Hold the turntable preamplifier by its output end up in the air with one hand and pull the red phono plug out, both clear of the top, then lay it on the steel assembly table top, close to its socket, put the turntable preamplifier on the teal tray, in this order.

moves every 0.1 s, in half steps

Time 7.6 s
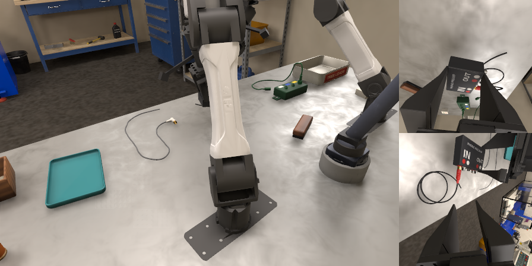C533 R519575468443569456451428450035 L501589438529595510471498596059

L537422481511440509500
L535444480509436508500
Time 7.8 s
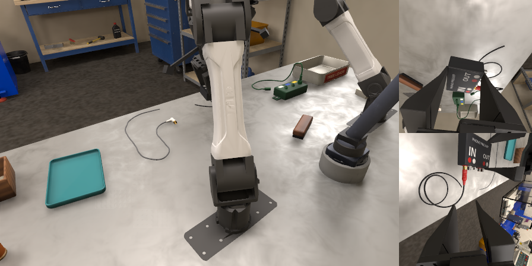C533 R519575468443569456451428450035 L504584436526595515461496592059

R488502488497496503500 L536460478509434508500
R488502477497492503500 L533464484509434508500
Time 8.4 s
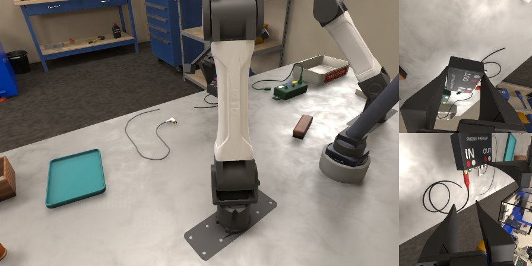C533 R518574462446569453455428447035 L510580432514596522433493573059

R498506449 L508468501514470504500
hold
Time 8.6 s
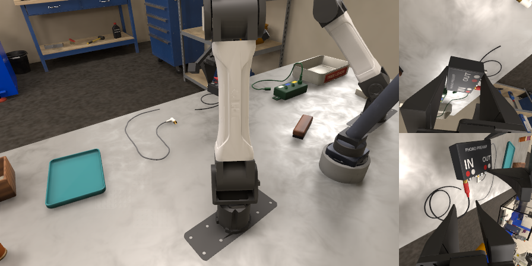C533 R518574459448570450456428445035 L511579431512596524428492569059

R498504484496492498500
R498504490 L502478505510492502500
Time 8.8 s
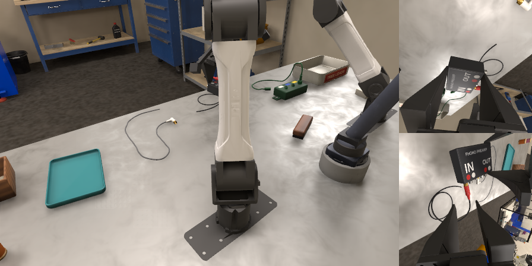C533 R518574458449570450456429445035 L510579431511596524426492567059

hold
hold
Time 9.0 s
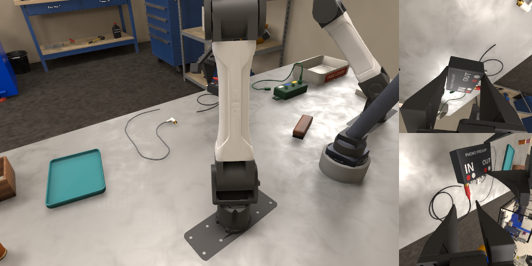C533 R518574458449570450457429445035 L510579431511597524425492566059

R490506489499498502500
R481506483499502506500
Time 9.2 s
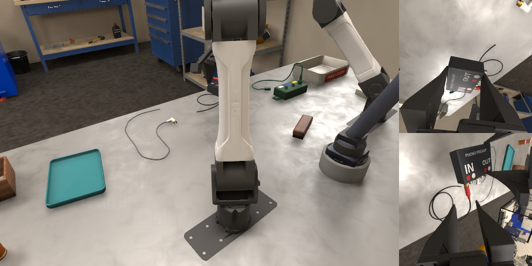C533 R518574458449570449457429445035 L510579431510597524425492566059

R468514477503504508500
R458530471503506508500
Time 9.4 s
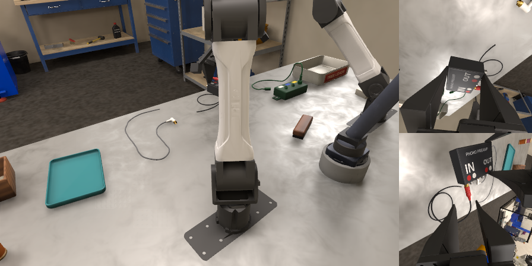C533 R517577457449570449456428446035 L510579431510597524425492566059

R456542466505506504500
R453552468505506504500
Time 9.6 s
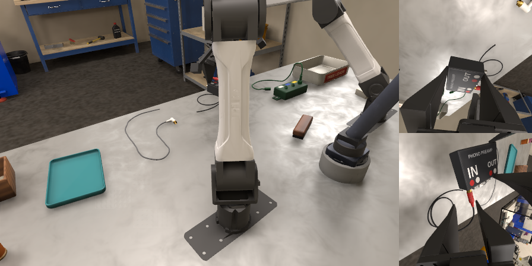C533 R515581454449569449456428447035 L510579431510597524425492566059

R455552474505506502500
R462546481
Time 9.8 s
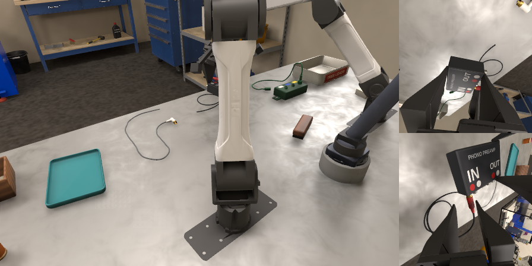C533 R512584452449569449456428446035 L510579431510597524425492566059

R470536489
hold
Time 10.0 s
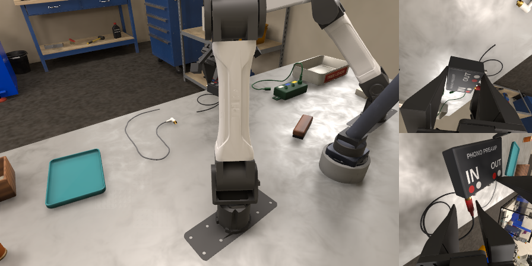C533 R511585451448569450456428446035 L510579431510597524425492566059

hold
hold
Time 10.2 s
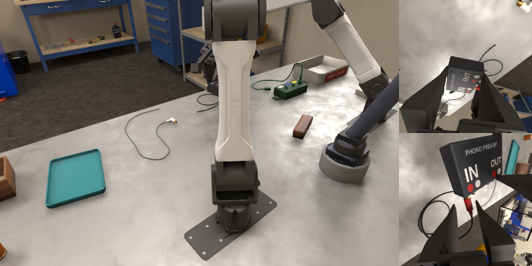C533 R510585451446569451457428446035 L510579431510597524425492566059

R497522497500502496465
hold
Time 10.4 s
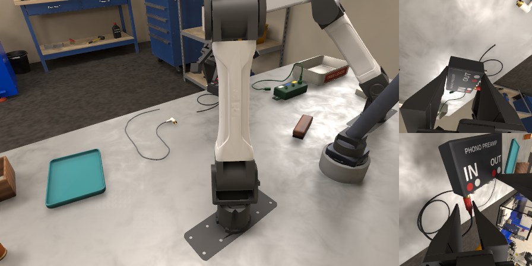C533 R509585451446568451457427446014 L511579431511596524425492566059

R500522496
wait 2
R493510510506502501500 L511484494503502497500
R477488523513504510500 L528492475491506490500
R463476540520506520500 L547496453481510483500
R449468556527508527500 L561500431472514475500
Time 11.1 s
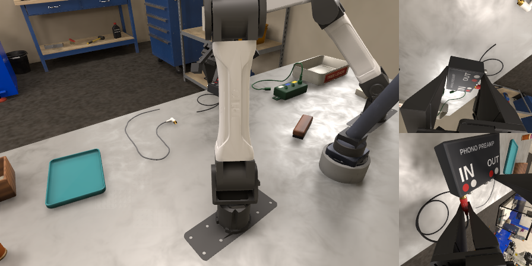C533 R509584452445568451457427446009 L511580431511597524426492566059

R435460574533512534500 L578500407462518468500
R421452590540514544500 L594500386451520461500
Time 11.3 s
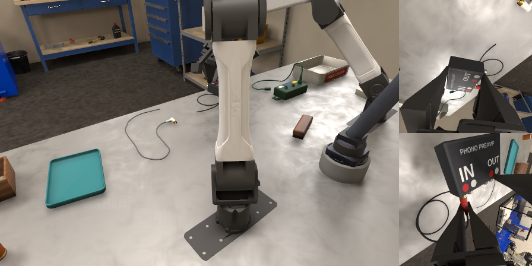C533 R509584452445569452457428446009 L511580431511597523426493567059

R419450596537514549500 L599502379454520456500
R422452593529510554500 L600510380462520448500
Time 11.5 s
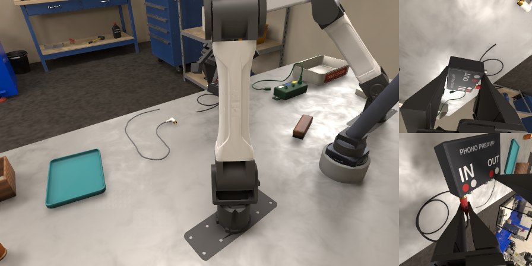C533 R509584452445569453457428445009 L511580430512597523426493567059

R427454588523508558500 L599516384469520441500
R433456582512506562500 L600524386479520434500
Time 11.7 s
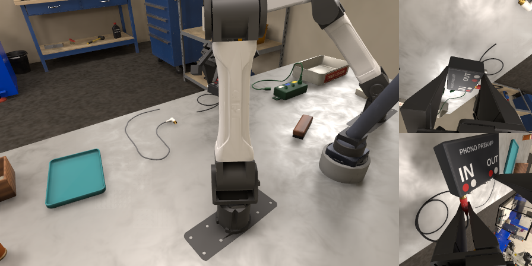C533 R508584452444568452458427446009 L511580430513596525426493567059

R440460578503504567500 L599530393486522428500
R448466578498506569500 L604536401492524424500
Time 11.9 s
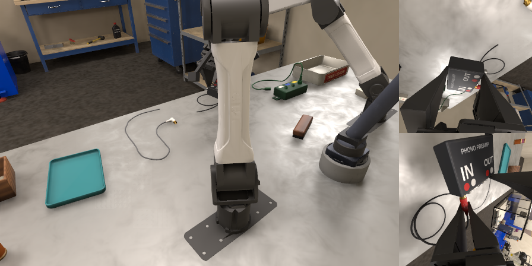C533 R508585451442562447463422450009 L511582429519594529425494566059

R451464581496508568500 L607534409500526421500
R451460583496510570500 L609530416504526421500
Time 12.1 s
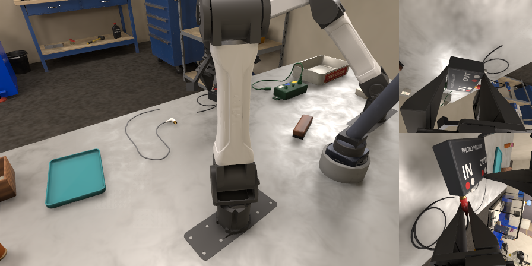C533 R509587450440554441467416457009 L512585428526590534426496567059

R450454585498512569500 L608524423508526421500
R452450586499514567500 L607518429510528422500
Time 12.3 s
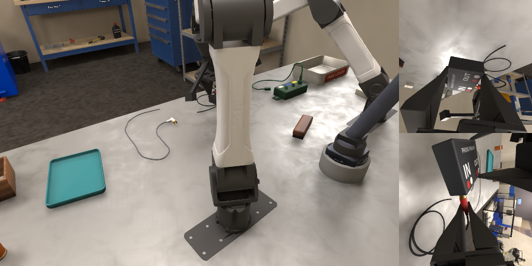C533 R508587450437545437473411464009 L512588428533585541425497566059

R453452587501516564500 L610516433510530422500
R455454587502520560500 L611512435509532423500
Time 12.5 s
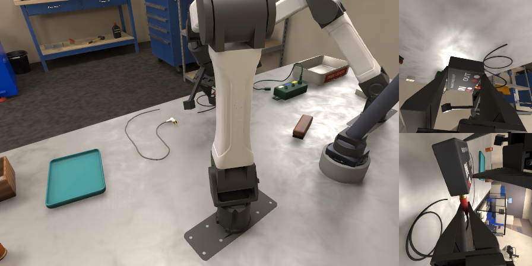C533 R508587450434536434479407470009 L512589429538579547425497566059

L613506431500532435500
R461456585524520541500 L611496426486534448500
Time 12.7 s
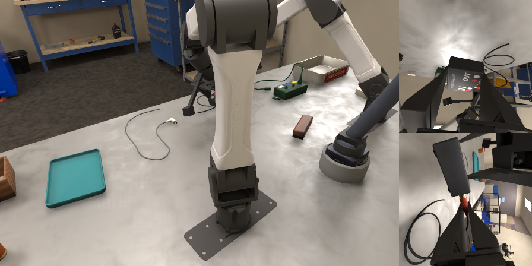C533 R508587451432529433484405475009 L512590429543574552425497566059

R461454583537520529500 L608486418468534462500
R459454583550520520500 L606478411455532474500
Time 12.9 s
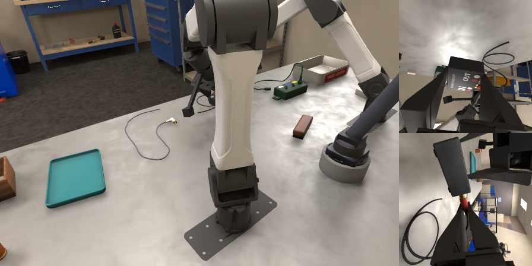C533 R508586451432527432486404476009 L512590430543574552425496567059

R458456582558522512500 L603472405444532482500
R453456587567524507500 L599472404436530492500
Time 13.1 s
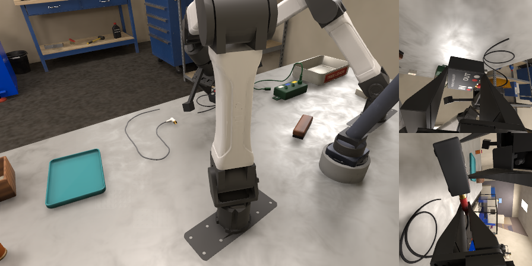C533 R508584451433529432485405474009 L512587430541577550426496567059

R450462589575526502500 L597478398429530497500
R448470589580528498500 L598484390422530499500
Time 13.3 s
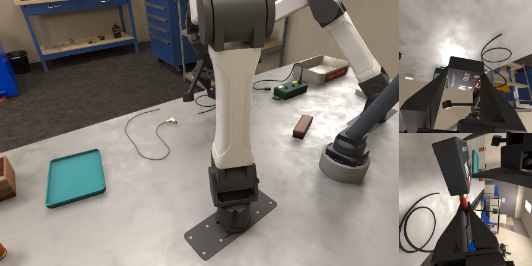C533 R507582452433536435482407467009 L511584431535582546426494567059

R447474586580530496500 L601488383418528499500
R443474584580530498500 L604488377414526497500
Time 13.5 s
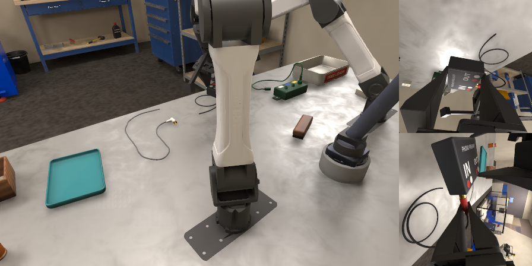C533 R507582453435546439475412460009 L511582431528588539426493567059

R442472584576528501500 L605488374415526494500
R438466586575528504500 L605486375416524492500
